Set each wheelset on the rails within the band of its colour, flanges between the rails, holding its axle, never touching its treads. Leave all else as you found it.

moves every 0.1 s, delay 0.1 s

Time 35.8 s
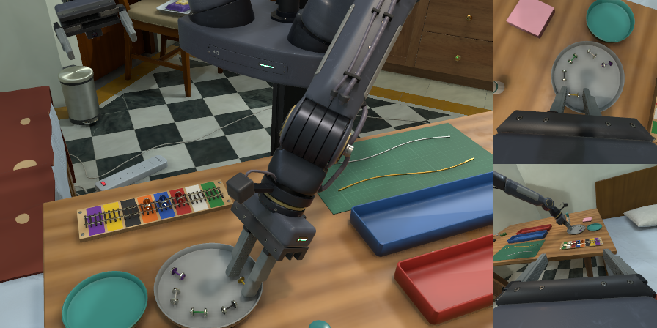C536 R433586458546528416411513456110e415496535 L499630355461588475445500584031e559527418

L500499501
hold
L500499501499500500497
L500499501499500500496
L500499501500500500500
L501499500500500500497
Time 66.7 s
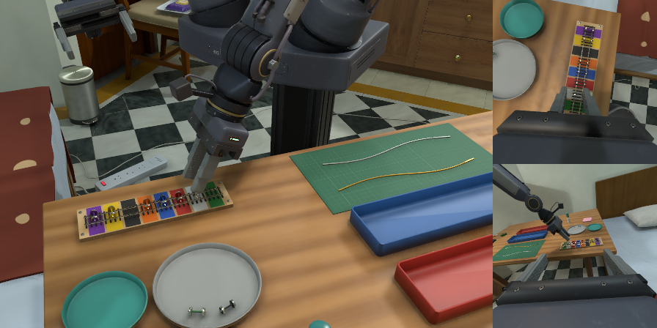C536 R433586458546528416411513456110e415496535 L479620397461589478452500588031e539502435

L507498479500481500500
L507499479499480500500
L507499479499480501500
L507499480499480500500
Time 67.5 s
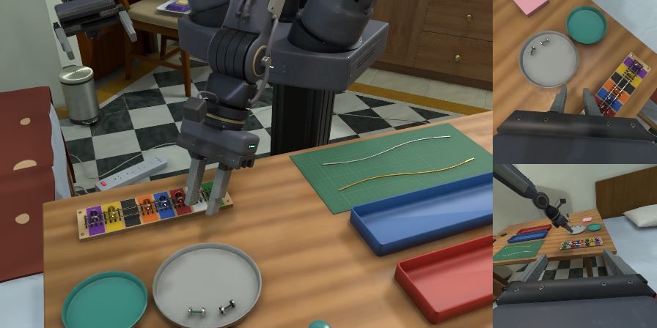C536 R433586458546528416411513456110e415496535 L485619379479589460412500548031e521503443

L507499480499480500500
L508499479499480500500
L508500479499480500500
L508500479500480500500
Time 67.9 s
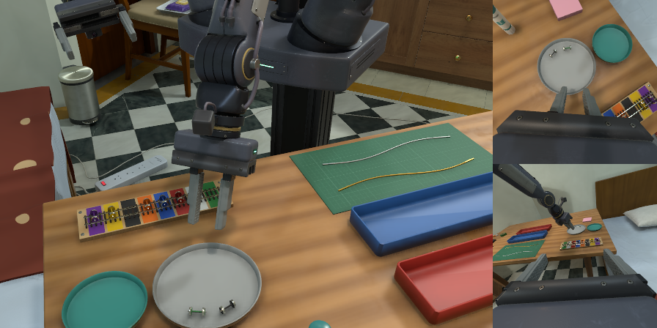C536 R433586458546528416411513456110e415496535 L487619371489589455403500524031e513507446

L508499479500480500500
L508499479499479500500
L507499480499480500500
L507499480499480500500
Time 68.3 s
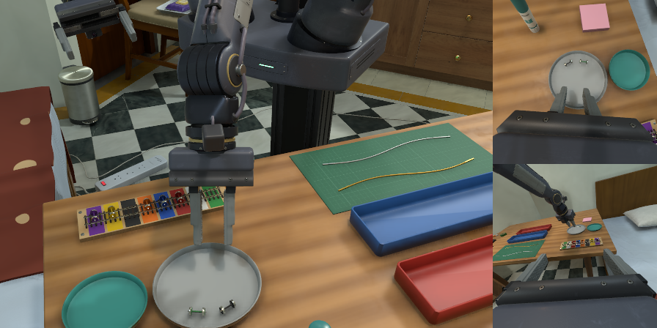C536 R433586458546528416411513456110e415496535 L490619362504589454400500492031e502517448

L508499480499480500500
L508500480500480500500
L509500479500480500500
L509502479499480500500
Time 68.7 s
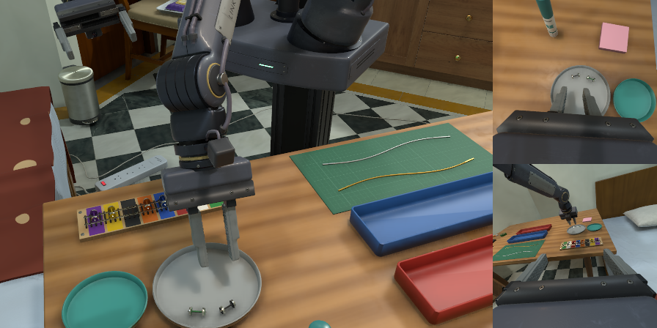C536 R433586458546528416411513456110e415496535 L493619353517589457407501464031e497528445

L508505480499480500500
L506508483499483500500
L506511487499487500500
L504513492499492501500
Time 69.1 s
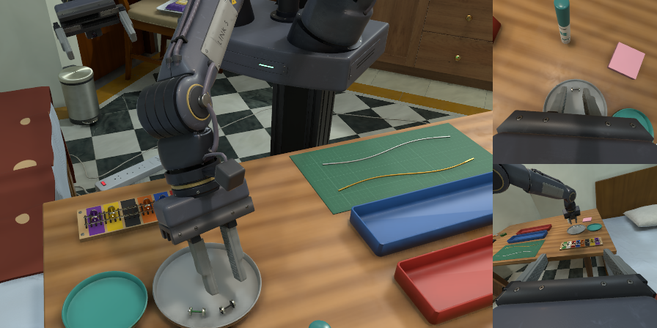C536 R433586458546528416411513456110e415496535 L496622346527588461417500444031e498538440

L503512496500495501500
L501507499
hold
hold
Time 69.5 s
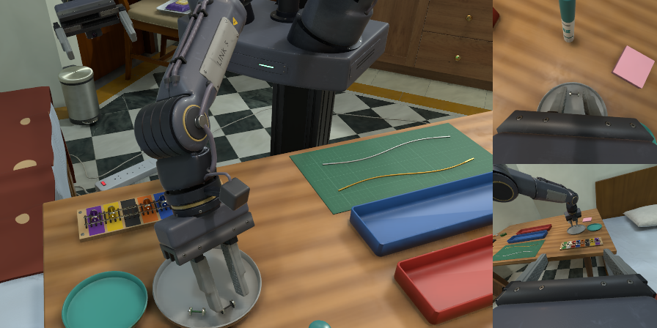C536 R433586458546528416411513456110e415496535 L496626345529588463421500438031e499544437

L501500500
L501502499
L502504499
L501505500
L501504500
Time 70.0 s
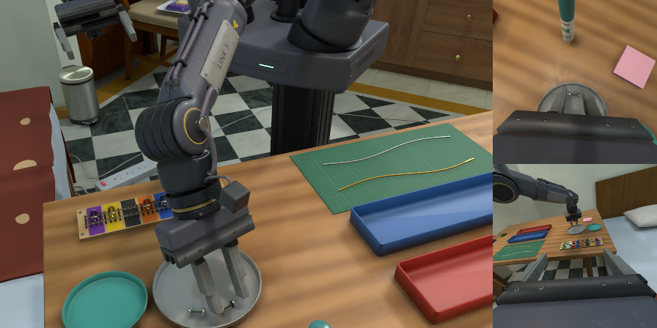C536 R433586458546528416411513456110e415496535 L497627344529588463421500439031e500546436

L501504501
L501505501
L501505501
L501503500
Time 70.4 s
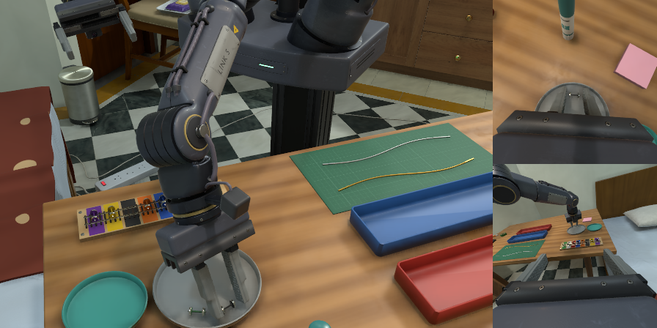C536 R433586458546528416411513456110e415496535 L497629344529588463421500439031e500547436

hold
L501500501
hold
hold
L501499500500500500497
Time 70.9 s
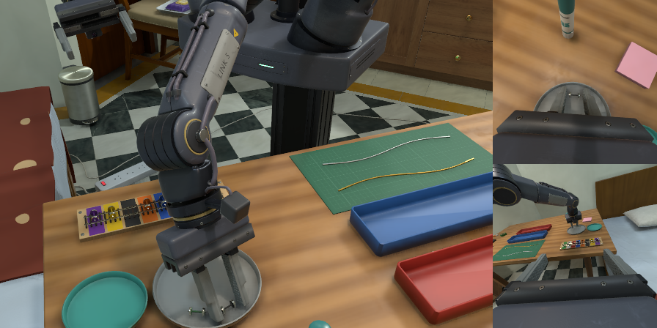C536 R433586458546528416411513456110e415496535 L497630344528588463421500439031e500548436

L501499500500500500496
hold
L501499501500500500497
hold
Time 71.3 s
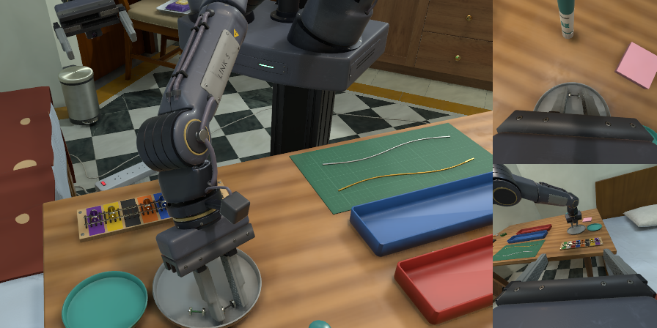C536 R433586458546528416411513456110e415496535 L497630344529588463421500439025e500548435

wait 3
L501493501499500500497
L500486501
L498480503500503500500
L496479506500506500500
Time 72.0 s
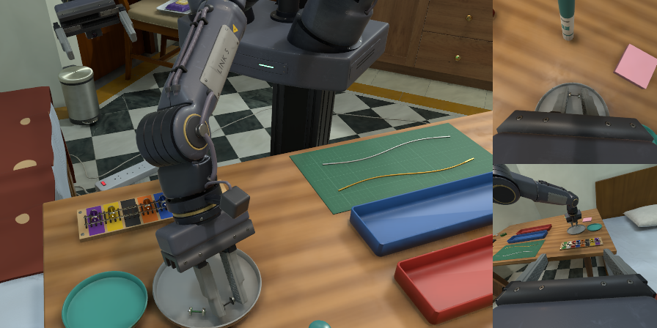C536 R433586458546528416411513456110e415496535 L497628344529588462421500439024e499546436

L492480510500510500500
L489484513500514500500
L486489516500518500500
L486495517500519500500
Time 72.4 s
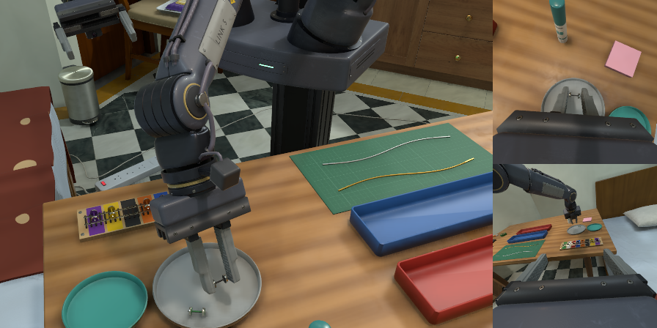C536 R433586458546528416411513456110e415496535 L492620348522588458412500453024e497533443

L485498518500520500500
L484499518501520500500
L484499518500520500500
L484499518500520500500
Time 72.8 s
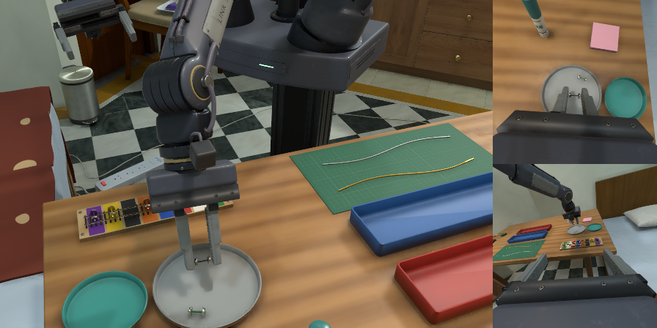C536 R433586458546528416411513456110e415496535 L486619355510588454402500479024e498524447

L484499518500521500500
L484499518500521500500
L485500518500520500500
L485499518501519500500
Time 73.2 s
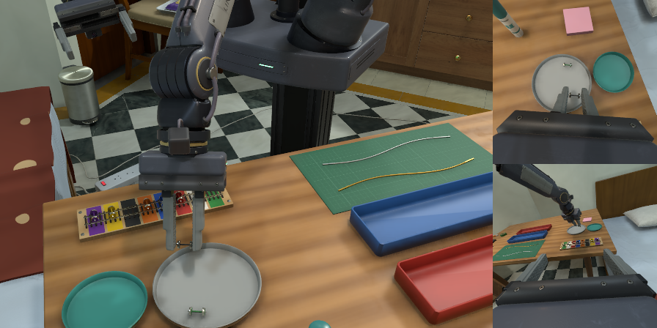C536 R433586458546528416411513456110e415496535 L479619363496588453400500509024e502517448

L484499518501520500500
L484499518500520501500
L484500519500520501500
L485499518500520500500
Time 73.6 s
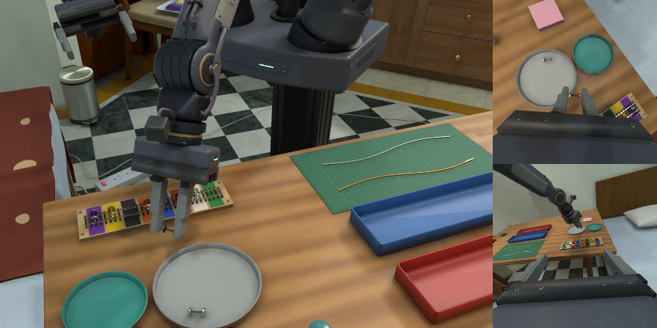C536 R433586458546528416411513456110e415496535 L472619370483588456407500536024e508511445

L484499518500521500500
L485500519500520500500
L484499519500520500500
L484500519501520500500
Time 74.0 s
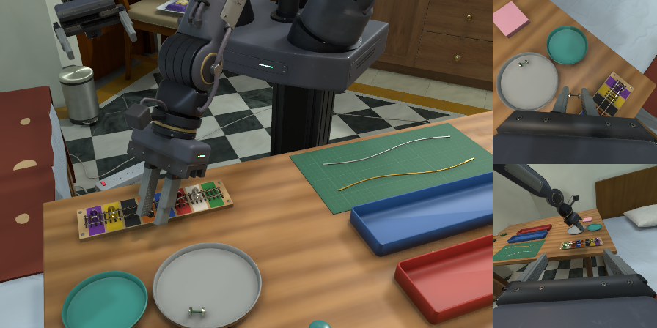C536 R433586458546528416411513456110e415496535 L465619377471588463421500562024e515509441

L485500519501521501500
L485501519500521501500
L485503519500520500500
L484505518500519500500
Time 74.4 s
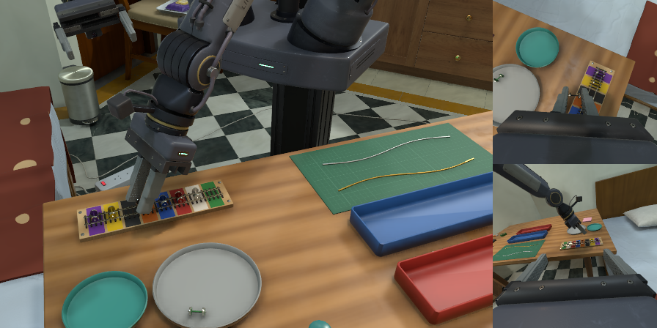C536 R433586458546528416411513456110e415496535 L459619384462588472440500580024e521510437

L487509516500517500500
L491511513500514500500
L494513509500509500500
L497511504500504501500
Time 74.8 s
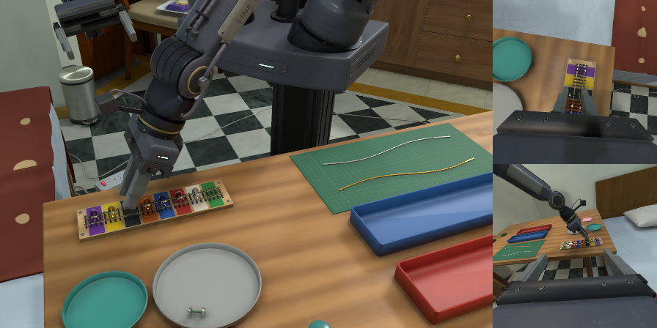C536 R433586458546528416411513456110e415496535 L453623391457588482463500593024e524516431

L499508503500502501500
hold
hold
hold
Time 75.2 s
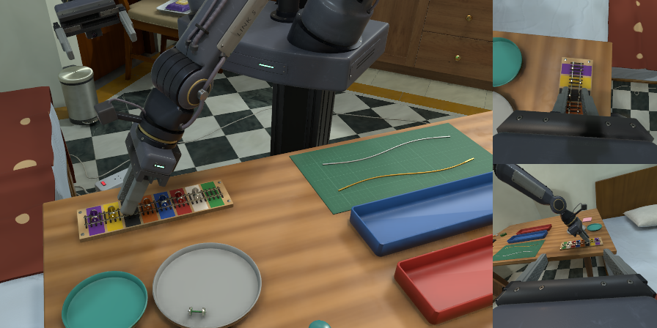C536 R433586458546528416411513456110e415496535 L452626392456588483465500594024e524518430

L500501501500500500496
L500503501500500500508
L501504501
L501503501
L501502501
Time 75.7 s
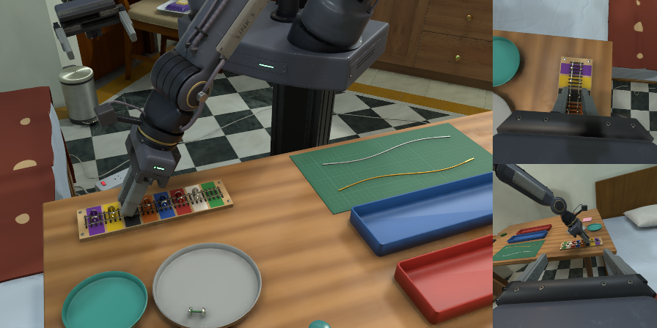C536 R433586458546528416411513456110e415496535 L452628392456588483465500594024e524518430

hold
L501500500
hold
L501501500
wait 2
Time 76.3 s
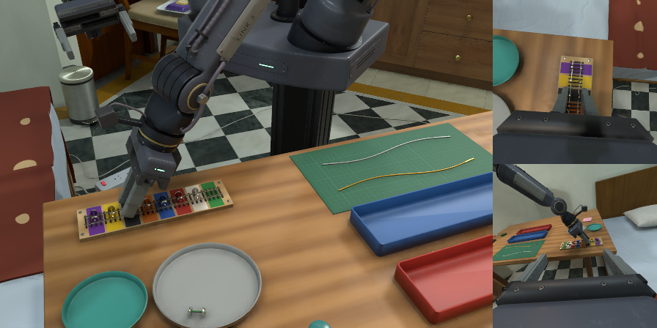C536 R433586458546528416411513456110e415496535 L452628392455588483465500594025e524519429

L501500500
L501500499
hold
hold
hold
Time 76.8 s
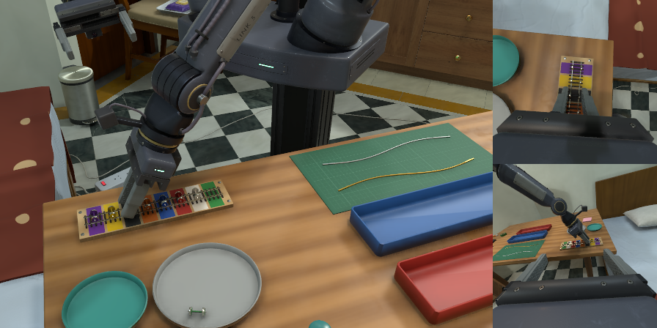C536 R433586458546528416411513456110e415496535 L452628392456588483465500594025e524519429

L501500500500500500510
L501500500500500500506
L501500501
hold
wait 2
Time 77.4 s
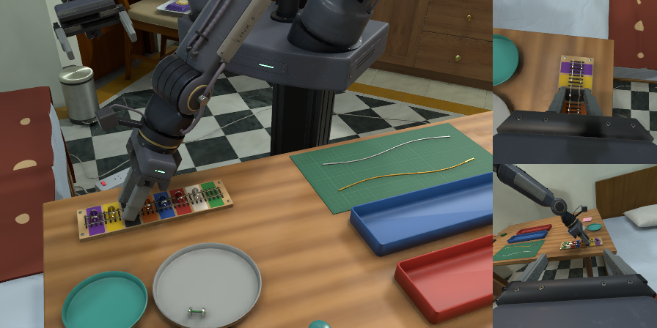C536 R433586458546528416411513456110e415496535 L452629392456588484465500594031e524519429

hold
hold
L501493500
L501486500
L503480497500497500500
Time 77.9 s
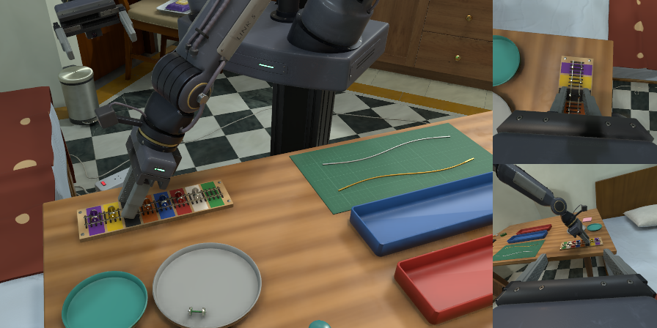C536 R433586458546528416411513456110e415496535 L452626391456588483465500594031e525517430

L506480493500494500500
L510483486500490500500
L514489481500487500500
L516493476500484500500
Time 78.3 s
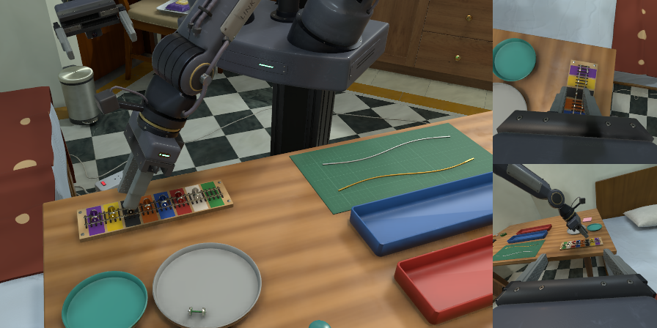C536 R433586458546528416411513456110e415496535 L456619386458588478453500588031e525512433

L518497474500483500500
L519499473500481500500
L519500473500481500500
L518499473500481500500
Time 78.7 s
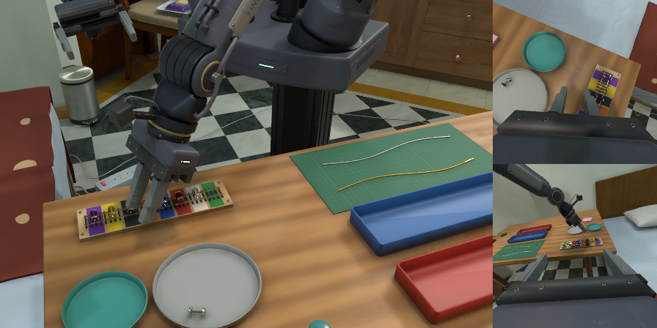C536 R433586458546528416411513456110e415496535 L462619377464588470435500576031e523512434

L519499473499482500500
L519499473499481500500
L519500474500482500500
L518499474500482500500
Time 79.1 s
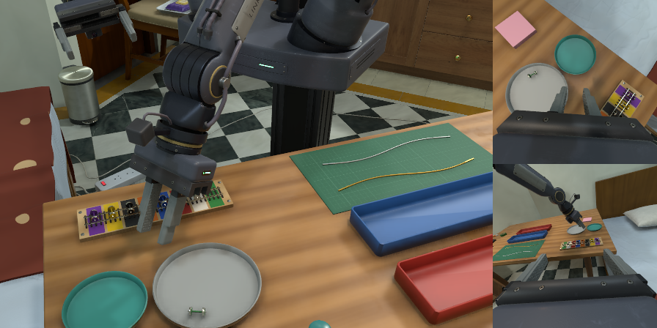C536 R433586458546528416411513456110e415496535 L470619364475588460415500553031e517514436

L519499474500482500500
L519499474500481500500
L519499474500481500500
L519502474499482500500
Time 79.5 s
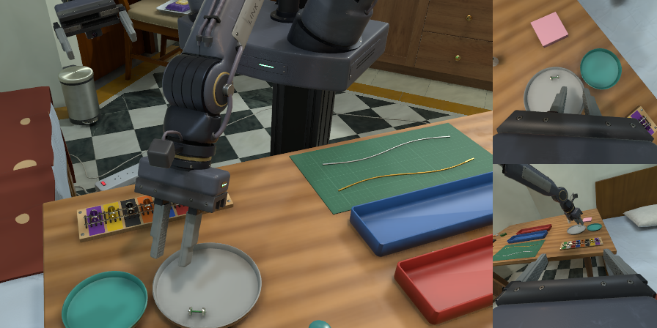C536 R433586458546528416411513456110e415496535 L477619354485588456405499532031e514518436

L519505475499482500500
L516509479500485500500
L513511483500488500500
L509513489500492500500
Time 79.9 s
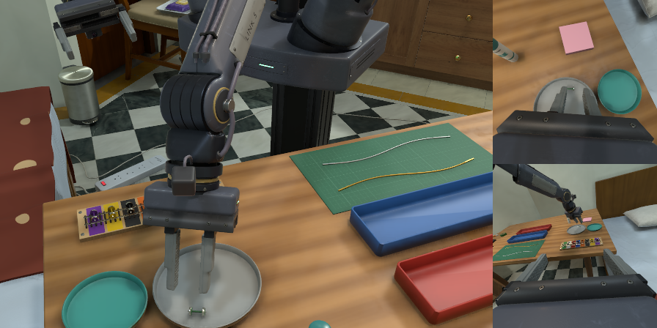C536 R433586458546528416411513456110e415496535 L485623344496588454400499507031e509528434

L505511494499495500500
L503507498
hold
hold
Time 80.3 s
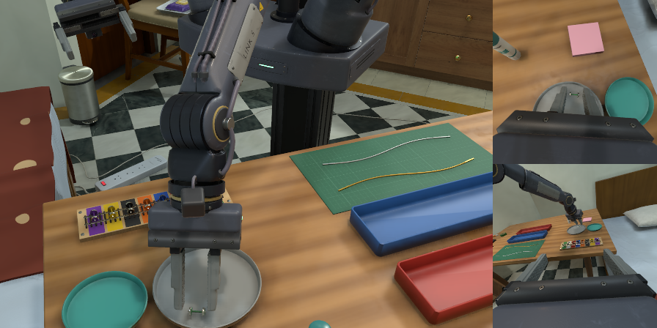C536 R433586458546528416411513456110e415496535 L486626342498588453400500503031e508532433

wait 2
L501501500500501500500
L501504500
L501506500
L500505501
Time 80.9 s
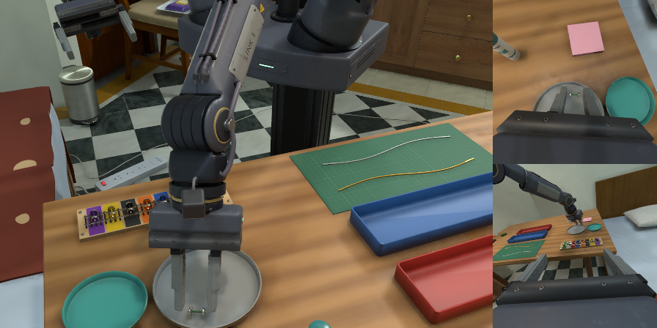C536 R433586458546528416411513456110e415496535 L486627342498588453400500504031e509533432

L500504501
L501504501
L501504500
L501504500
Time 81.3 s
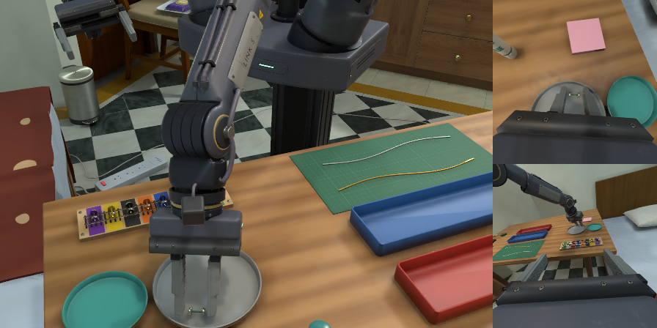C536 R433586458546528416411513456110e415496535 L486629342498588453400500504031e508534432

hold
hold
hold
hold
L501499501500500500497
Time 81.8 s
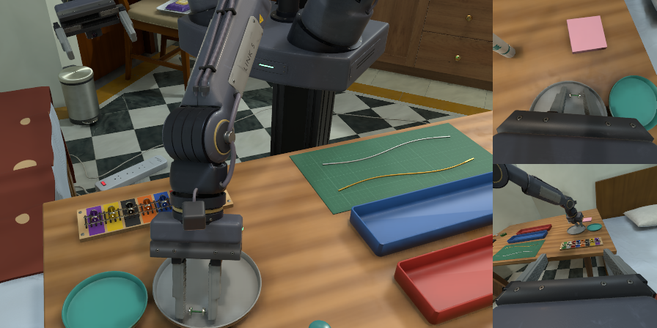C536 R433586458546528416411513456110e415496535 L486630342498588453400500504031e508535432

L501499501500500500496
hold
L500499501500500500497
hold
hold
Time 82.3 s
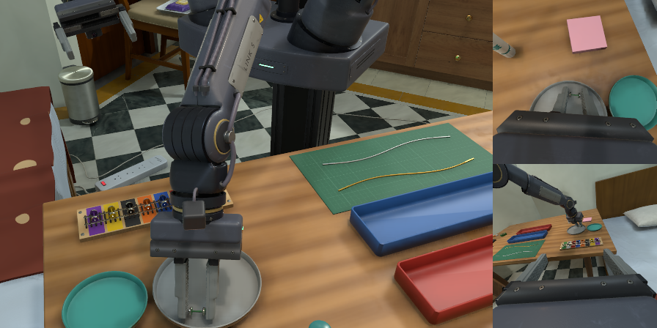C536 R433586458546528416411513456110e415496535 L486630342498588453400500504025e508535432

L501499500
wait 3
L501493501500500500497
L501486502500501500500
L501480506500503500500e501484505
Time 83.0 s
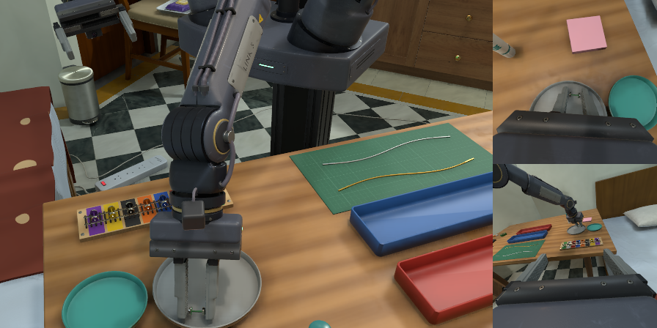C536 R433586458546528416411513456110e415496535 L486630342498588453400500504025e508534432

L501480512500506500500e503478507
L501480520500510500500e508470508
L501483527501515500500e514466507
L501489533501518499500e519467505
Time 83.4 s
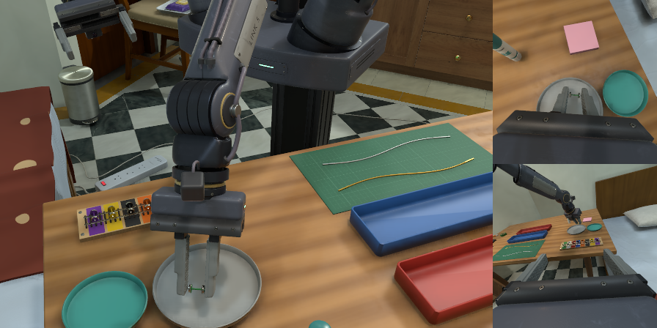C536 R433586458546528416411513456110e415496535 L486622346494588453401500512024e510525435

L500495536501520499500e523472503
L500499538501521500500e525476501
L501499539501521500500e527478499
L501499538501520500500
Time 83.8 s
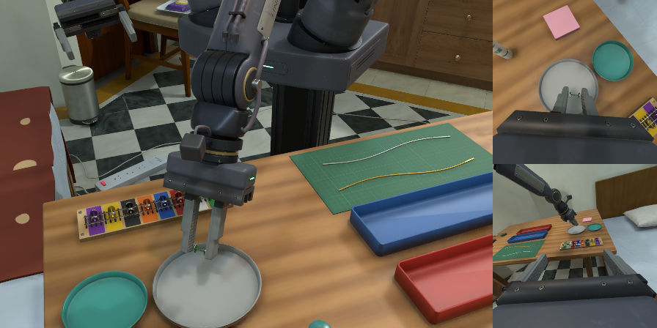C536 R433586458546528416411513456110e415496535 L485619363481589458409500542024e522509437

L500500539501521500500
L500500539501521500500
L500500539501521500500
L500500538501520499500
